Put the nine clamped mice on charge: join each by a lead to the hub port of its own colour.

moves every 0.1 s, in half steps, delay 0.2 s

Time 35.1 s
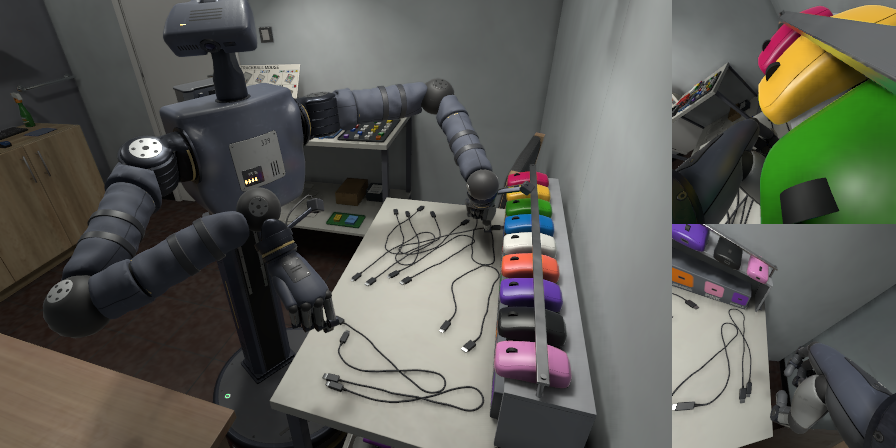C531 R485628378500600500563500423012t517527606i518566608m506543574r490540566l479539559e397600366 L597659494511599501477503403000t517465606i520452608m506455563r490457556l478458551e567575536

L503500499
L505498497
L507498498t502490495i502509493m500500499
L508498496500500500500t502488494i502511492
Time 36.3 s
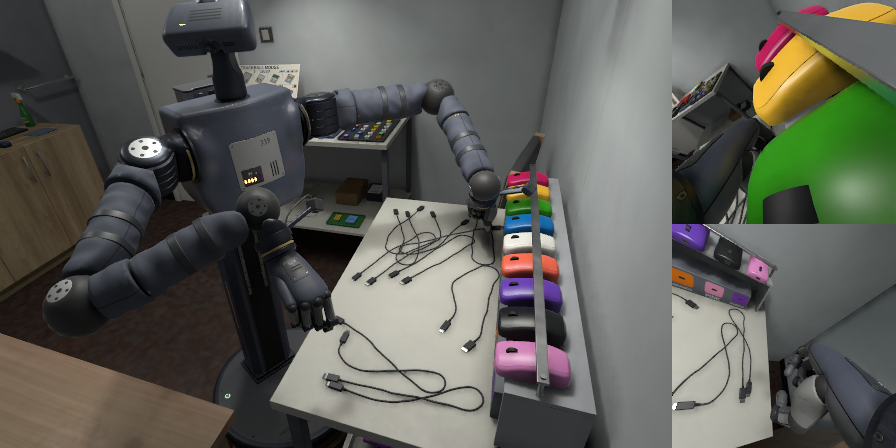C531 R485628378500600500563500423012t517527606i518566608m506543574r490540566l479539559e397600366 L598660494511599501477504403000t515464606i520451608m506455562r490457556l478458551e567576535

L494498500t503491495i502510492m500500502r500501501l501501501
L495500503i502509493m500501503r500501502l501501502
L497496501
L499494497t503491496m500499500r499500500l500499500
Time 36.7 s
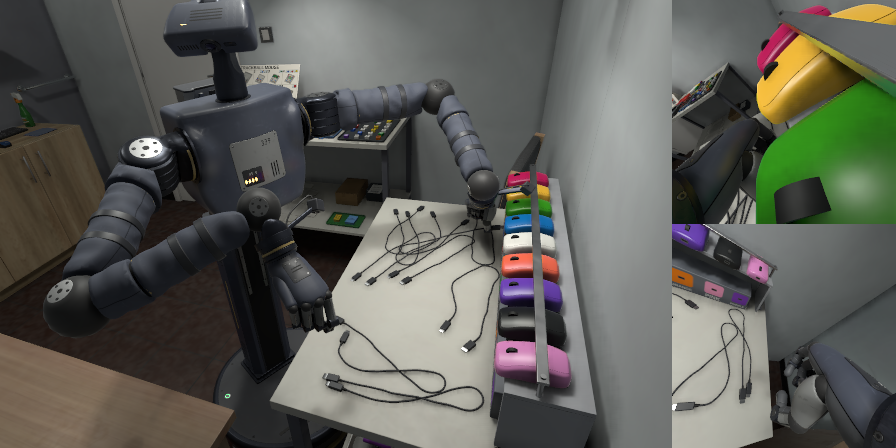C531 R485628378500600500563500423012t517527606i518566608m506543574r490540566l479539559e397600366 L597660494511599501477503403000t516464606i520451608m506455564r490458557l479459552e567575535

L501496496m500499498r499499498l500499499
L503500499
L504502501l500500499
L503500499
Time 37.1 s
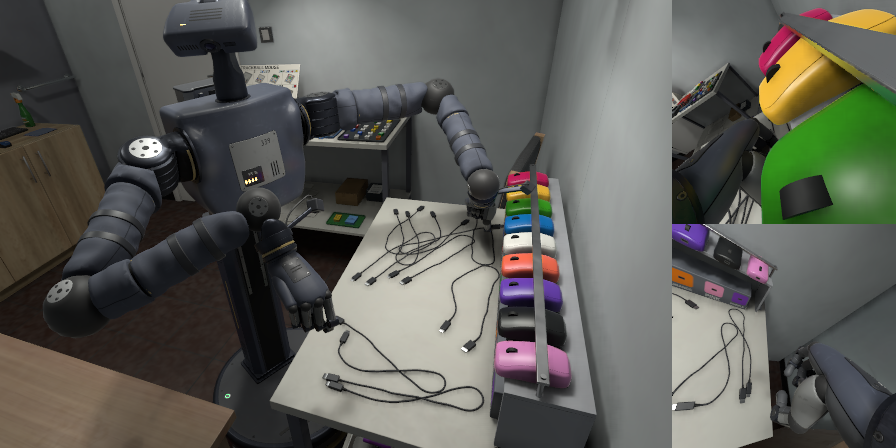C531 R485628378500600500563500423012t517527606i518566608m506543574r490540566l479539559e397600366 L597659493511599501477503403000t516464606i519451608m506455564r490457557l478458552e567575535

L503498499
L504498499
L507500498
L508500496t503490495i502510492
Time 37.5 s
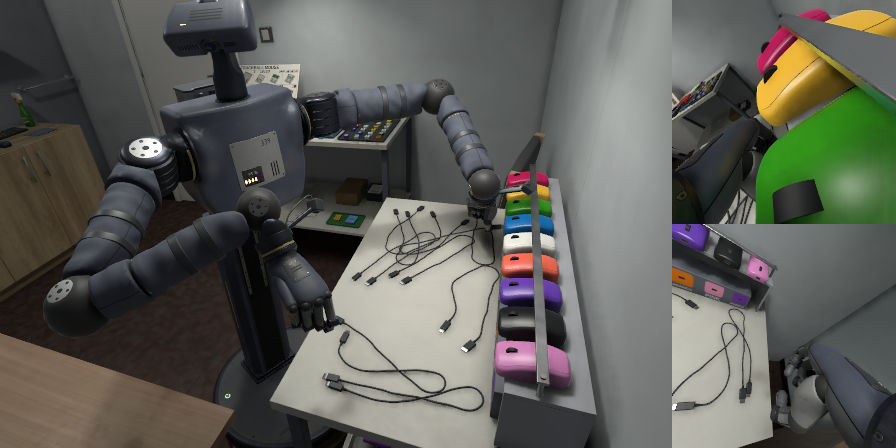C531 R485628378500600500563500423012t517527606i518566608m506543574r490540566l479539559e397600366 L598659493511599501477503403000t515464606i519451608m506455563r489457556l478458551e567575535

L508498496t504488493i503512490
Lt504486492i503513489
Lt504484491i503515488
Lt504483490i504516486
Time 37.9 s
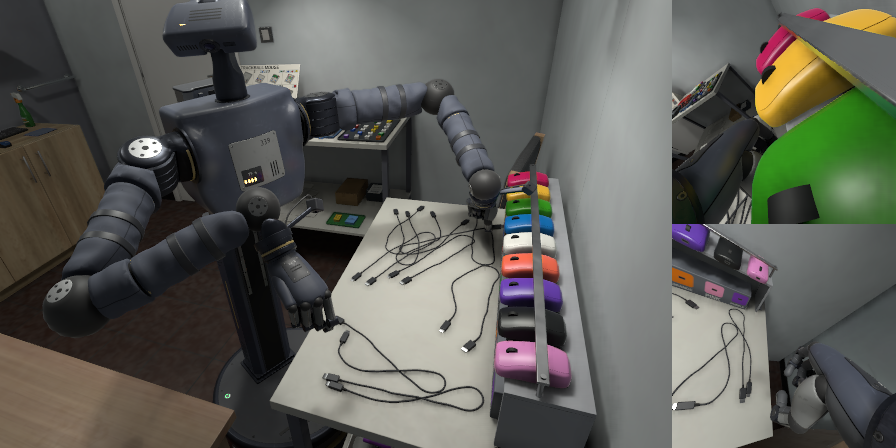C531 R485628378500600500563500423012t517527606i518566608m506543574r490540566l479539559e397600366 L598659494511599501478503403000t515464606i520451608m506455563r489457556l478458551e567575535

Li504515487
Lt504487492i503513489
L508498496t504490494i503511491m500500501r500500501l501500501
L509498497t503493497i502508494m500501502r500501502l501501502
L512498495t503496498i501505496m500501504r500501503
L513498493m500501504r500501503l501501503
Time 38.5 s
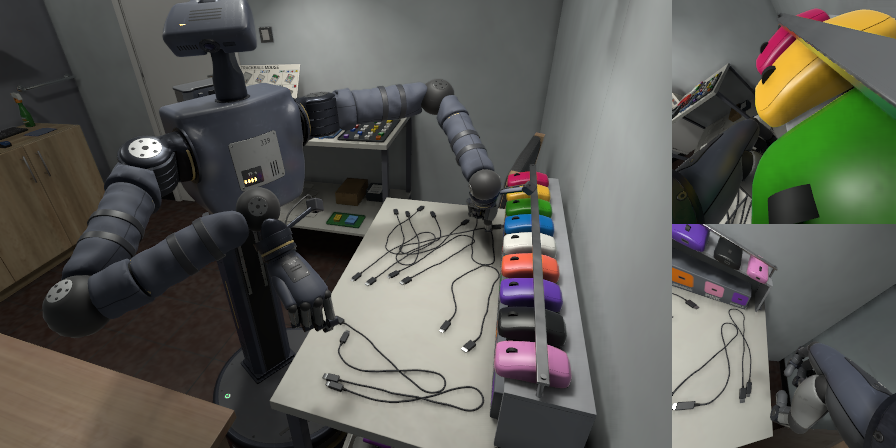C531 R485628378500600500563500423012t517527606i518566608m506543574r490540566l479539559e397600366 L598659494511599501477503403000t515464606i519451608m506455563r489457556l478458551e567575535

L513498493
L515498492t504495497i502507495m500500503r500501502
Lt504494497m500500502
Li502508494m500500501
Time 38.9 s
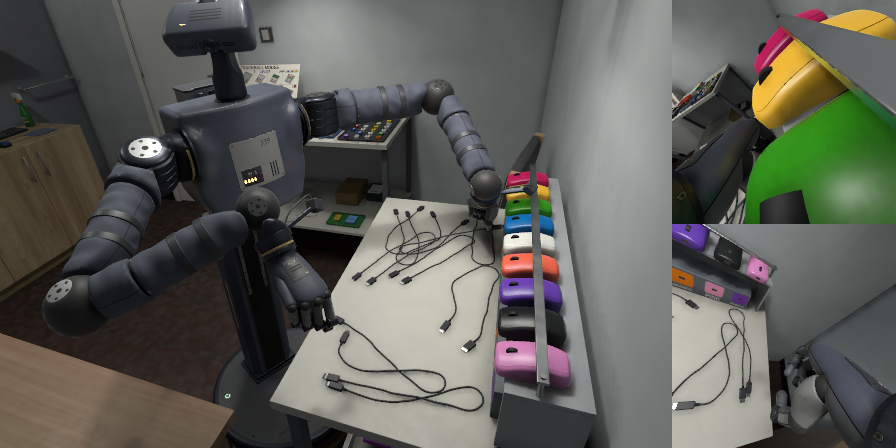C531 R485628378500600500563500423012t517527606i518566608m506543574r490540566l479539559e397600366 L598659494510599501477504403000t514464606i519451609m507457567r490458560l479460555e567576534

Lt504493496i502509493
hold
Lt505492496i502510493m500499499r500499499
L513496492
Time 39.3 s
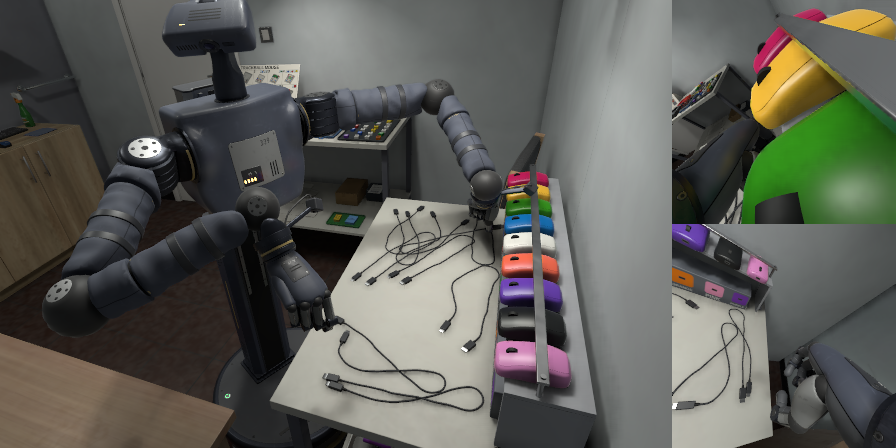C531 R485628378500600500563500423012t517527606i518566608m506543574r490540566l479539559e397600366 L599660494511599501477504403000t514463606i519451609m507457569r490459561l479460555e567576534

L516496490t505491495i502511492l500500499
L518496489
L521496488t505490494i503512490m500500499r500500499l500500499
L523494486
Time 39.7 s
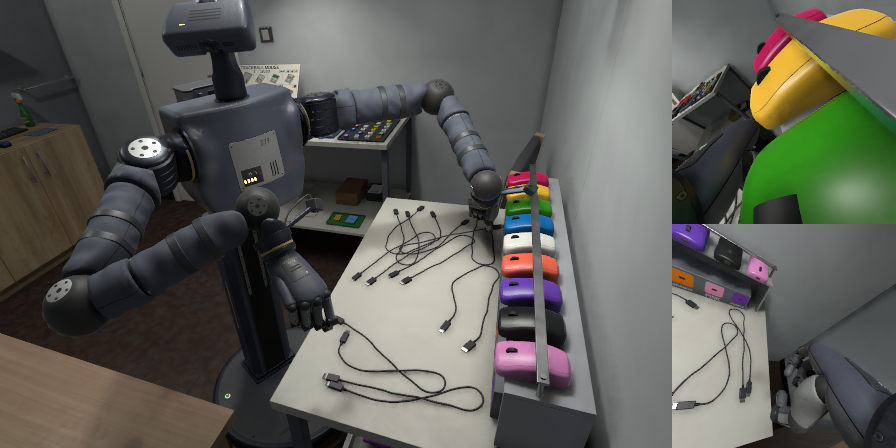C531 R484628378500600500563500423012t517527606i518566608m506543574r490540566l479539559e397600366 L599660494510599501477504403000t514463606i520451609m507456568r490458560l479460555e567576534

Lt506488493i503513489m500500498r500500499l500500499
hold
hold
Lt506487492i503515488m500500499r500499499l501499499
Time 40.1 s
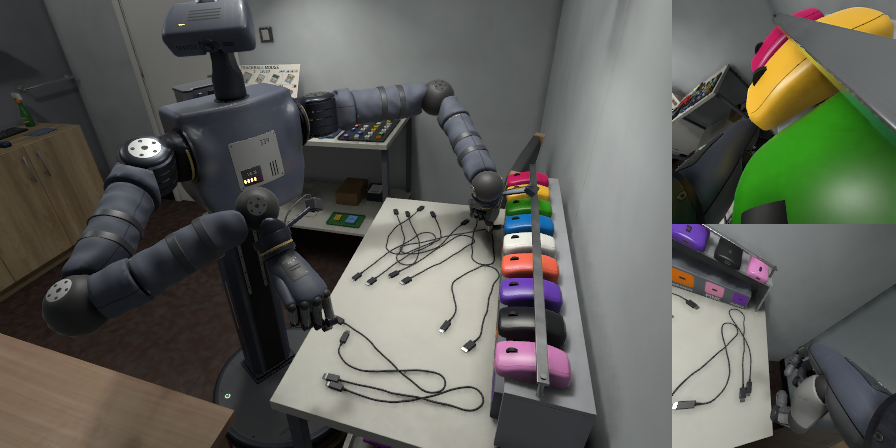C531 R484627378500600500563500423012t517527606i518566608m506543574r490540566l479539559e397600366 L599660494510599502477504403000t513463606i519450609m507456567r490459560l478460554e567576534

L517490486
L520490483t507486491i504516487m500500499r500499498e501492490
L525490481e503492482
L527490479t507485490i504517485m500500499l500500499e503494484
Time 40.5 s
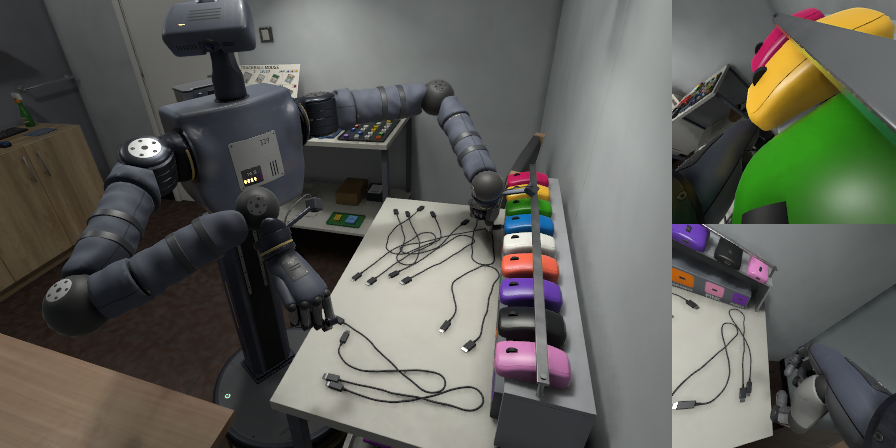C531 R484627378500600500563500423012t517527606i518566608m506543574r490540566l479539559e397600366 L599660494510599502477504403000t513462606i519450609m507456565r490458559l479459553e567576534

L529488480e502494486
L529488480t508484489i505518484m500499499r500500499
hold
hold
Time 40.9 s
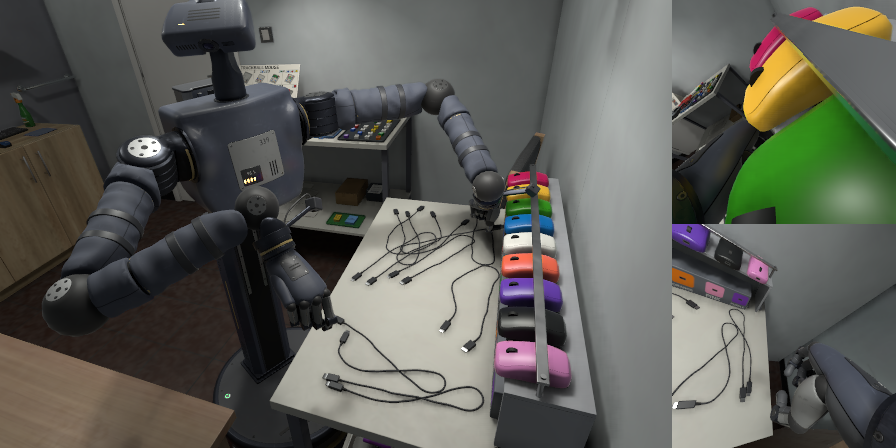C531 R484627378500600500563500423012t517527606i518566608m506543574r490540566l479539559e397600366 L600660494510599502478504403000t512461606i519450609m507456564r490457557l479459552e567575533

Lm500500499r500499499l500499499
hold
L504498499t507485491i504516487
R504500499 Lt507488493i503513490
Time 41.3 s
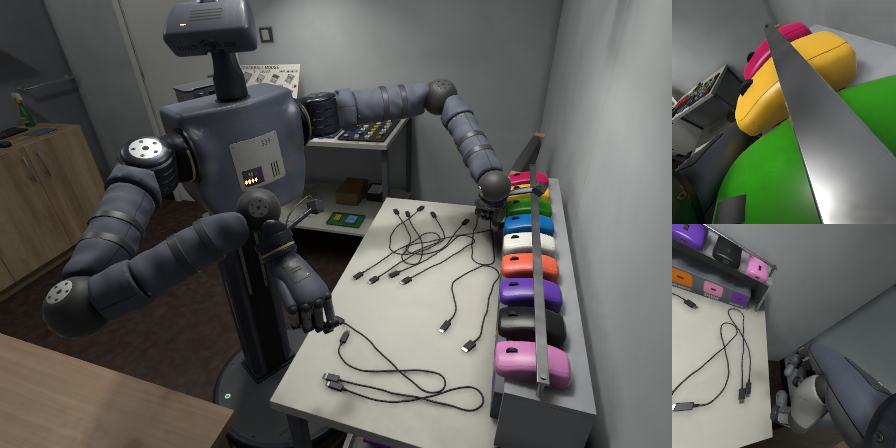C531 R485628378500600500563500422012t517527606i518566608m506543574r490540566l479539559e397600366 L603659491511599501477503403000t512461606i519451608m507455563r490457557l478458551e568575531

Lt506491495i502511492m500500501r500501501l501501501
L500500500t506494497i502508494m500501503r500501502l501501502
R498500499 L491500503t506497499i501505496m500501504r500501503l501502503
L483502507i501505496m500501504r500501503l500501503
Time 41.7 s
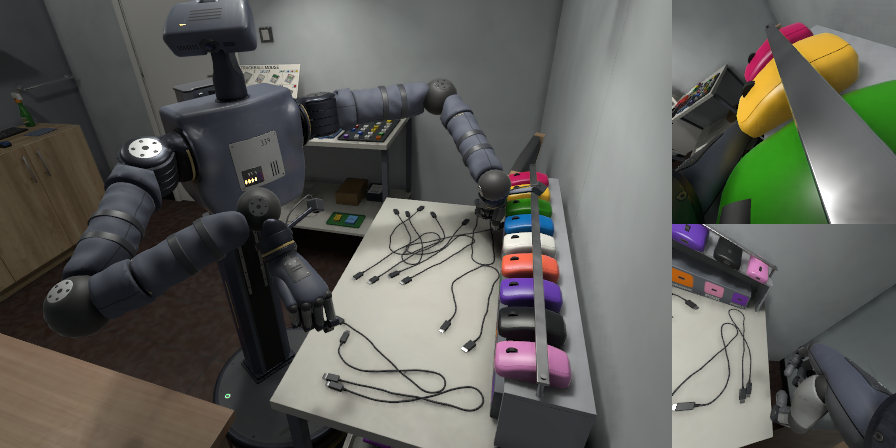C531 R485628378500600500563500423012t517527606i518566608m506543574r490540566l479539559e397600366 L603659491511599501477503403000t512461606i520451608m507455563r490457556l478458551e568575531

L478502510
L476502511t506495498i501506495
L476500511t506494497m499500500
L478500510i501507494m500499498r499499498l500500499
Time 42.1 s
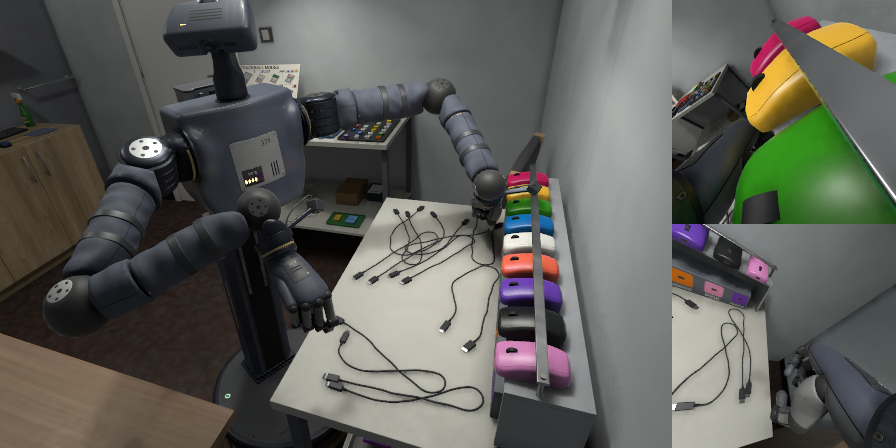C531 R485628378500600500563500423012t517527606i518566608m506543574r490540566l479539559e397600366 L600659492511599501477503403000t512462606i520452608m507456567r490458560l479460554e567575533

L478502510t506493497i501508494m500500497l500499498
L476502511m500500497r500499497
L476502511
L482500509m500499498r500499498l500500498
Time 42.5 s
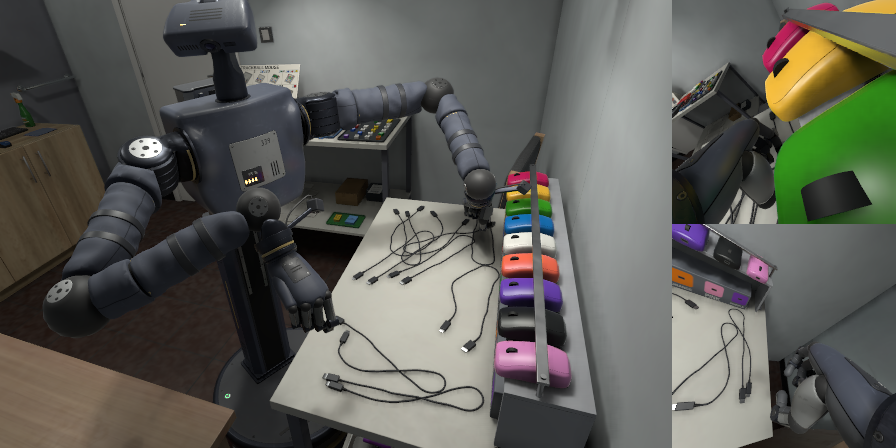C531 R485628378500600500563500423012t517527606i518566608m506543574r490540566l479539559e397600366 L595659495511599501477503403000t512462605i520452607m507456566r490458559l478459554e566575537

hold
L498500499
hold
hold
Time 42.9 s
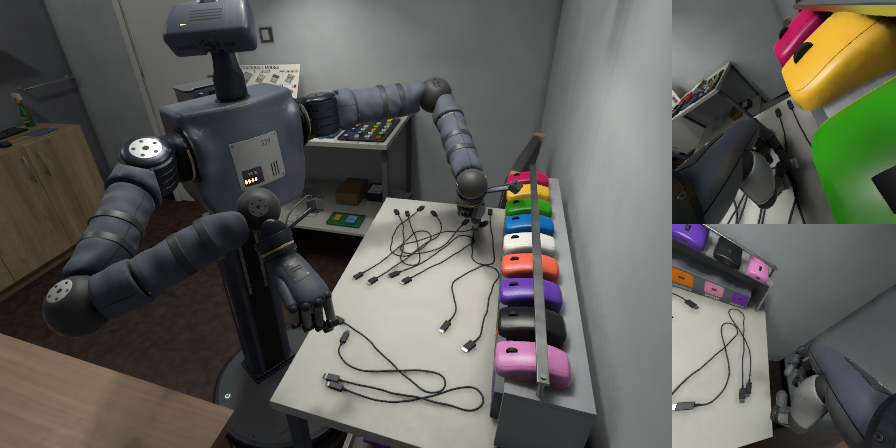C531 R485628378500600500563500423012t517527606i518566608m506543574r490540566l479539559e397600366 L591659497511599501478503403000t512462605i520452607m507455563r490457556l478459551e566575539

L486500506
L471500514500498500500
L456502532502486501500
L447502548501470503500
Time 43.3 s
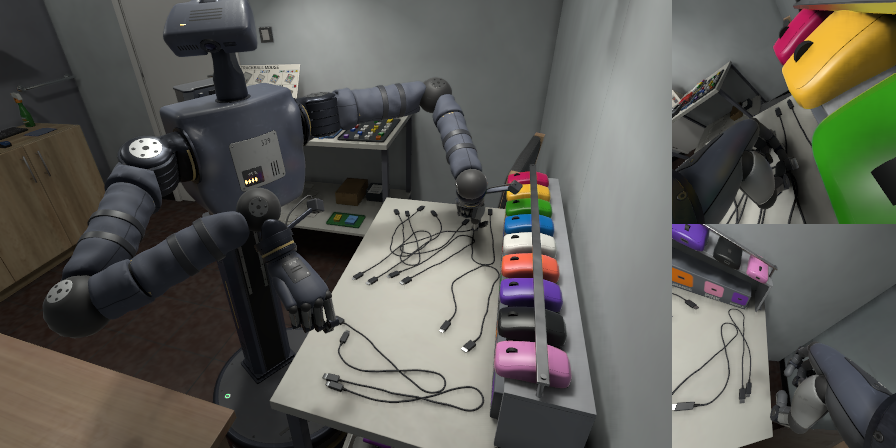C531 R485628378500600500563500423012t517527606i518566608m506543574r490540566l479539559e397600366 L590660497511599501477503403000t512462605i520452607m507455563r490457556l478459551e566575539

L449506564499452504500
L456510572499442504500
L466522569501442504500t506490496i502509493l501499500
L471532558501450504500t506492497i502508494m500500499
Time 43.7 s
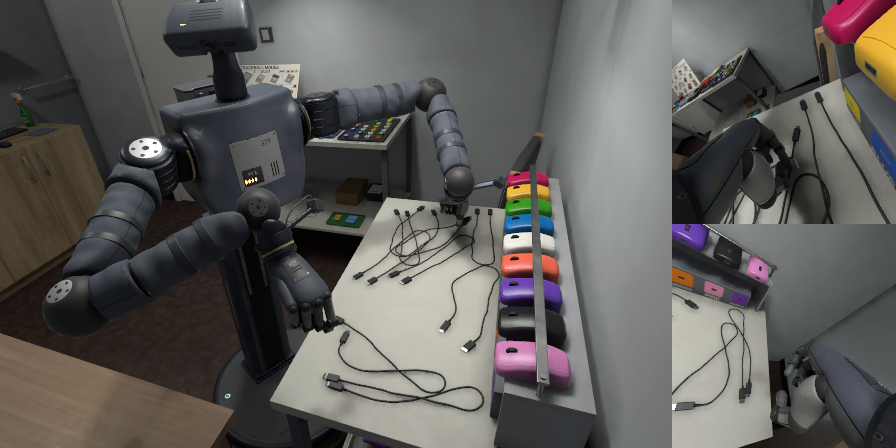C531 R485628378500600500563500423012t517527606i518566608m506543574r490540566l479539559e397600366 L580660507509600503499503400000t512462605i520452607m507455563r490457556l478459551e563577547

L483536533501472503500
R500500500 L494532511
L500520500500498500500
hold
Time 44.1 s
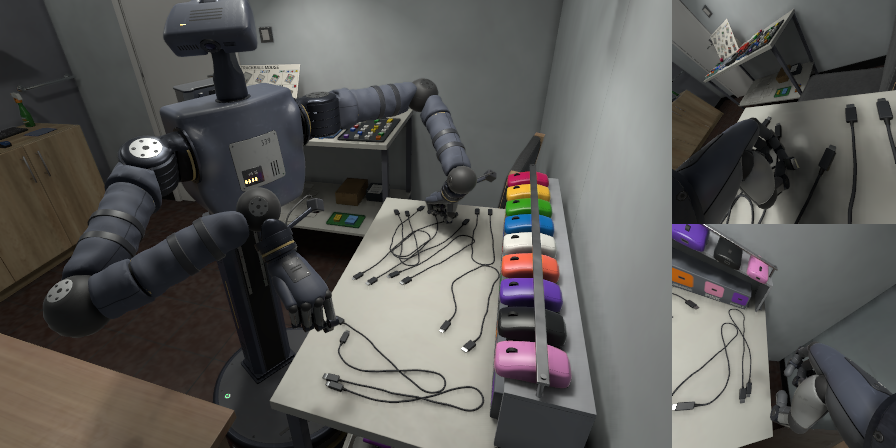C531 R485628378500600500563500423012t517527606i518566608m506543574r490540566l479539559e397600366 L573666519505600506533504406000t512462605i520452607m507455563r490457556l478458551e560579554

Lt507491496i502509493
Lt507490495i503510492
Lt507488494i503512491
Lt507487493i503512490
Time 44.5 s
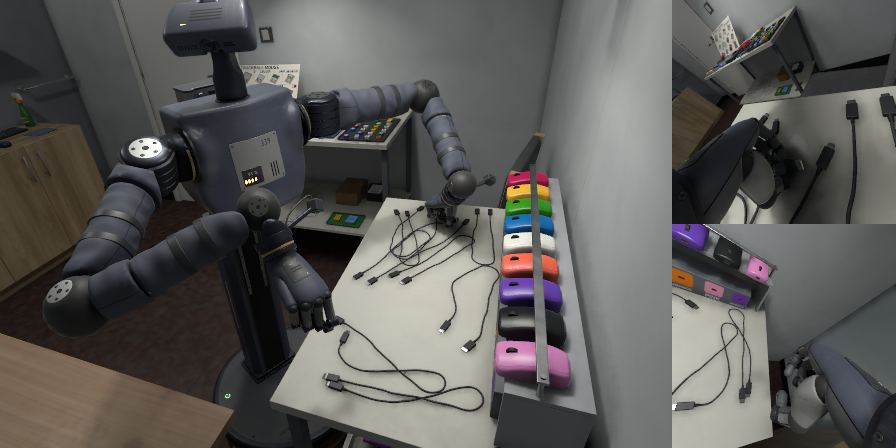C531 R485628378500600500563500423012t517527606i518566608m506543574r490540566l479539559e397600366 L573669519505600506534504406000t512462605i520452607m507455562r490457556l478458551e561579553

Lt507492496i502505494m500500502r500501502l500501501
L500500500t505502501i499492499m500501507r500501503l500501503
Lt504508502i498484501m500500507r500502508l501503506
Lt504510502i498483501m499501509r500502507l501502507
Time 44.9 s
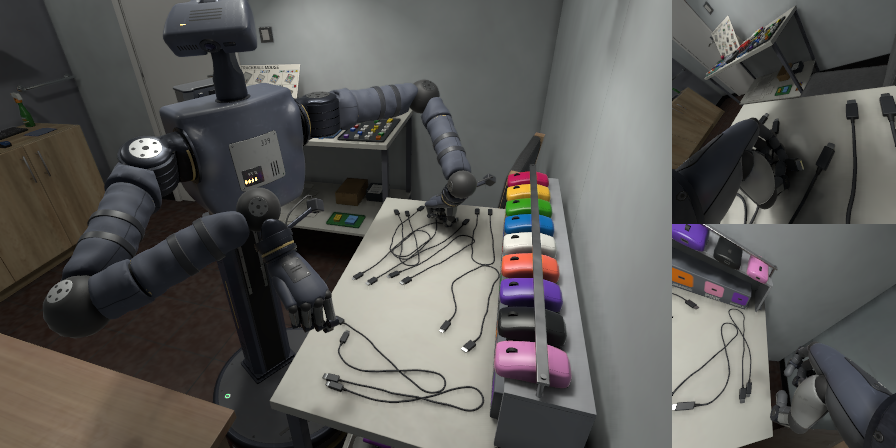C531 R485628378500600500563500423012t517527606i518566608m506543574r490540566l479539559e397600366 L573669519505600506534504406000t512462605i520452607m507455563r490457557l478458551e561579553

Lt502509502
L500496500t501504500m500501504r500501503l500500502
L500482500l500500501
L498466499
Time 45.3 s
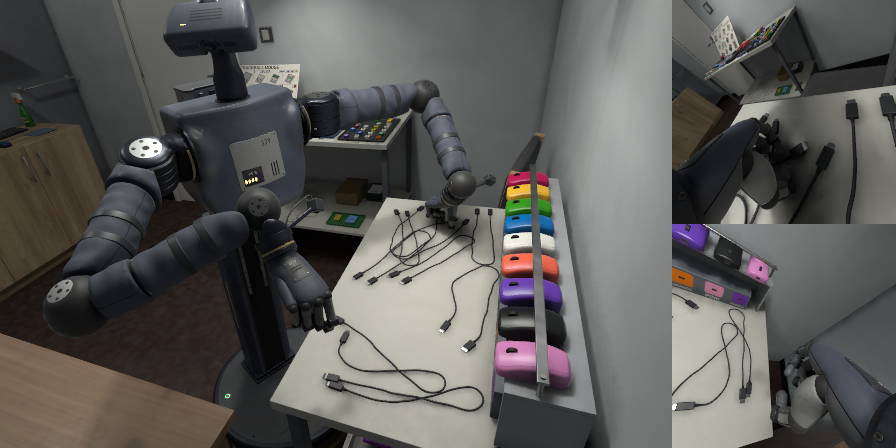C531 R485628378500600500563500423012t517527606i518566608m506543574r490540566l479539559e397600366 L573669519505600506533504406010t516471607i518435607m506457573r490459564l479461558e561579553

L492452498
L485448495
L476460490
L472476489
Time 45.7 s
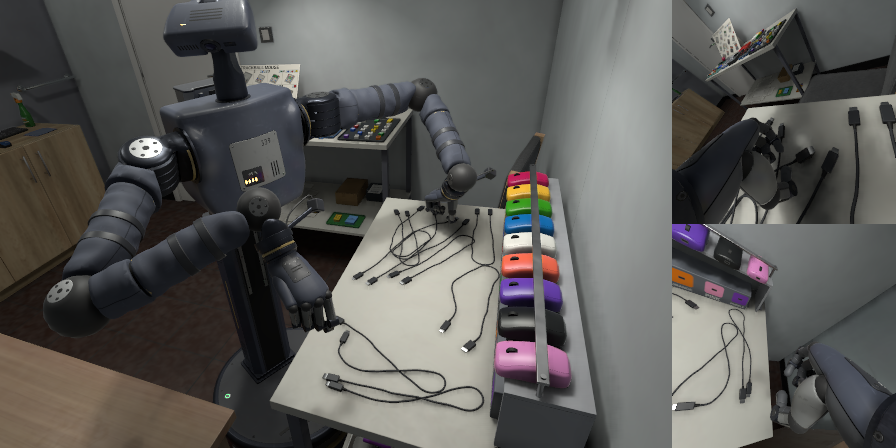C531 R485628378500600500563500423012t517527606i518566608m506543574r490540566l479539559e397600366 L573662518505600506533504406012t517472607i518434607m506457574r490460566l479461559e559578556

L482488492
hold
hold
hold
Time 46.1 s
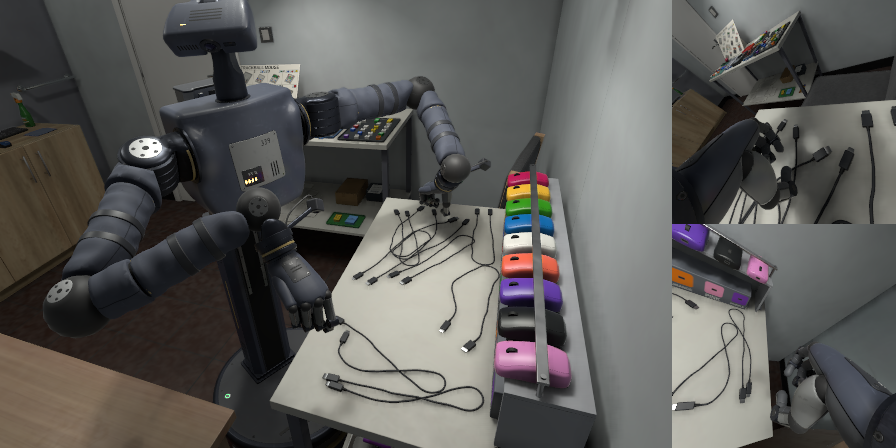C531 R485628378500600500563500423012t517527606i518566608m506543574r490540566l479539559e397600366 L568656517506600506533504406012t517472607i518434607m506457574r490460566l479461559e558578558

L511510506
L524520510500498500500
L529532513e507498490
L529538513500498500500
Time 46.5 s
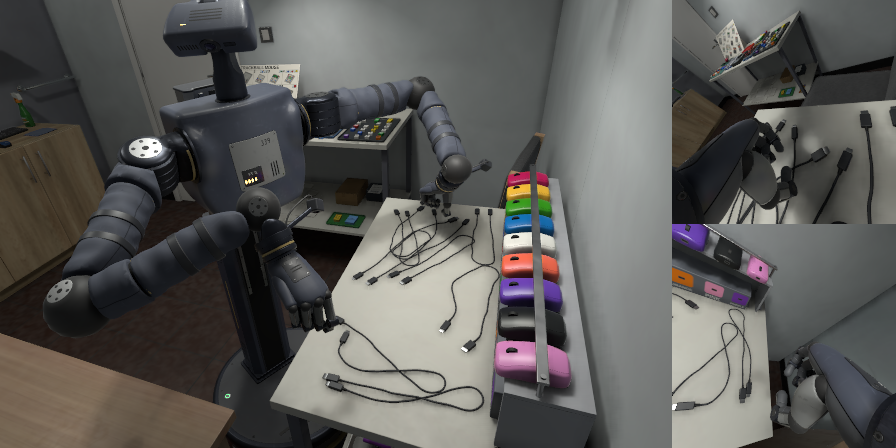C531 R485628378500600500563500423012t517527606i518566608m506543574r490540566l479539559e397600366 L569657517505600506534504406012t517472607i518434607m506457574r490460566l479461559e558578558

L518536508
L506532502500498500500
L500526500
L500518500
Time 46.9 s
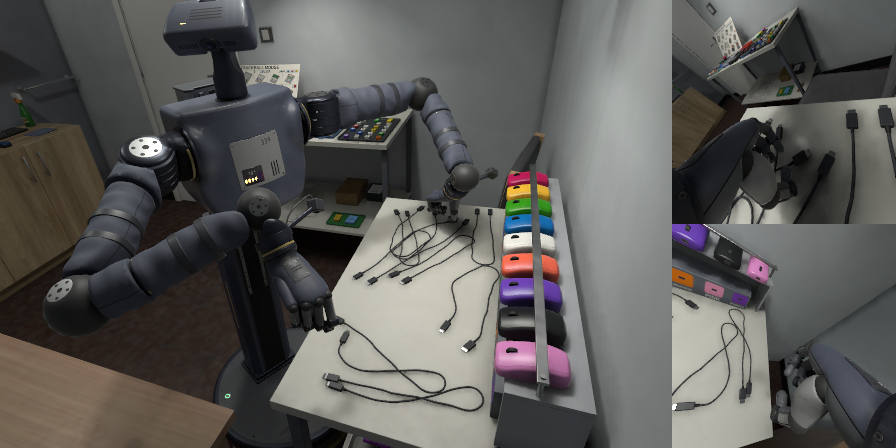C531 R485628378500600500563500423012t517527606i518566608m506543574r490540566l479539559e397600366 L574665519505600506535504406012t517472607i518434607m506457574r490460566l479461559e560578555

L500518500
L500518500
hold
L499510502
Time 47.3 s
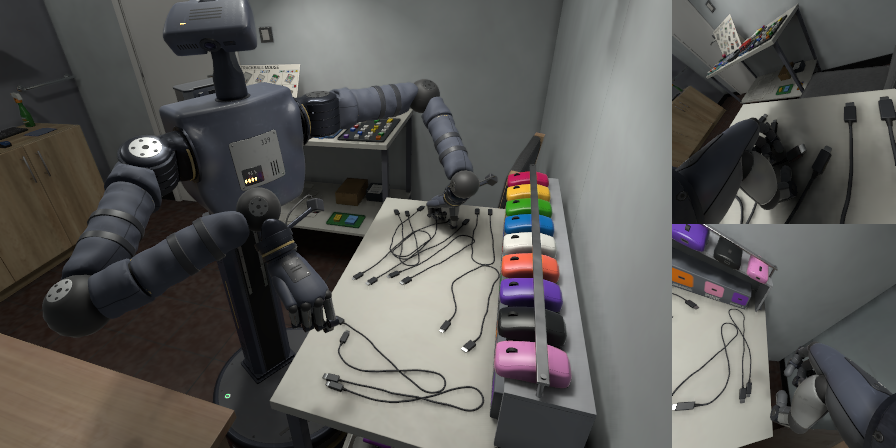C531 R485628378500600500563500423012t517527606i518566608m506543574r490540566l479539559e397600366 L575669519505600506535504407011t517471605i518434607m506457574r490460566l479461559e561579553

L499510504
Lt500502503
Lt500498502i500503501
Lt500497502i500504501
Li500504501
Lt500497501i500504500
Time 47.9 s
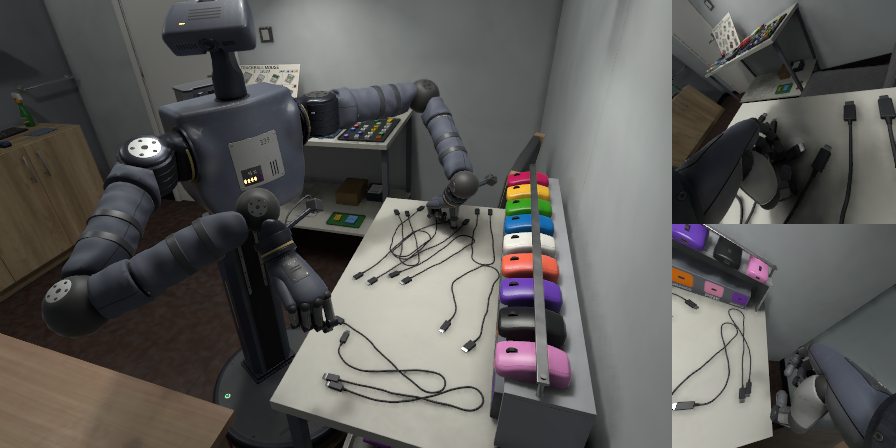C531 R485628378500600500563500423012t517527606i518566608m506543574r490540566l479539559e397600366 L575669519506600505535503407010t518471605i518434607m507457574r490460566l479461559e561579553

Li501504500
Lt500498501i500504500
Lt500498502i500504501
Lt500498502i500504501
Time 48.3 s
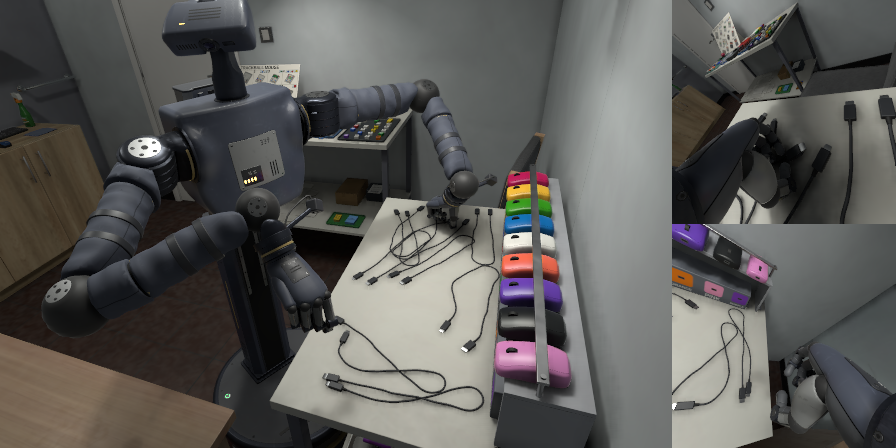C531 R485628378500600500563500423012t517527606i518566608m506543574r490540566l479539559e397600366 L574669519506600506535503407004t518467605i518440607m507457574r490460566l479461559e561579553

Lt500497502i500504501
Lt500497501i500504501
Lt500497501i500504501
Li500504501
Lt500498501
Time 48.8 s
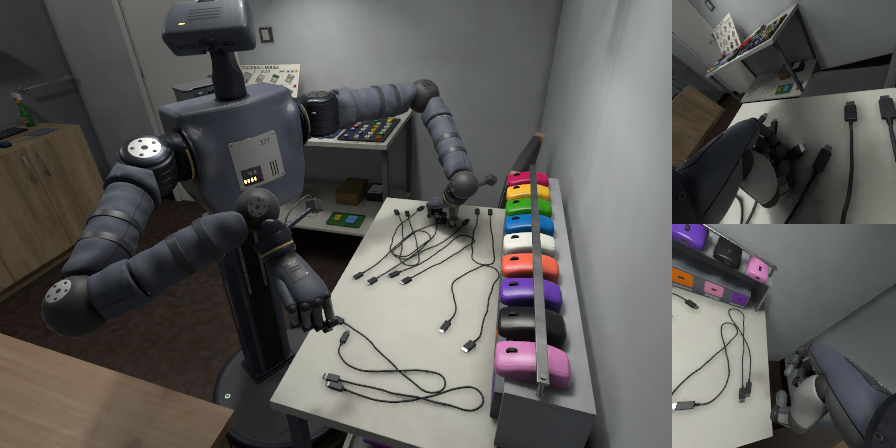C531 R485628378500600500563500423012t517527606i518566608m506543574r490540566l479539559e397600366 L574669519506600506536504407000t518464605i519445607m507457574r490460566l479461559e561579553

Lt500502501i500499501
Lt500498499i500503499m500500499r500500499l500500499
Lm500500498r500499498
Ll500500498
Lm500500498r500500498
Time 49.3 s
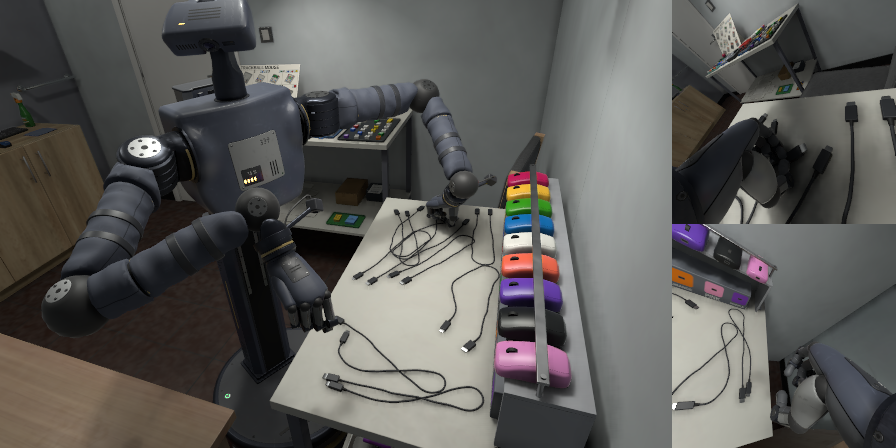C531 R485628378500600500563500423012t517527606i518566608m506543574r490540566l479539559e397600366 L574669519506600506536504407000t518463605i519447607m507457574r490460566l479461559e561579553

hold
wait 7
L502494501
L503478497500502500500
L510462480500514500500t501497499i501503499m500500499r500499499l501499499
